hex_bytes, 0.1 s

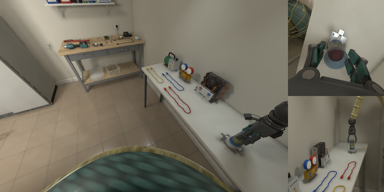R 557 530 207, 0 100 1, 84 -1 54, 68. Camera 1506, 0 72 69, 100 0 0

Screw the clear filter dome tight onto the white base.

8007FE8047F97FB5DF638
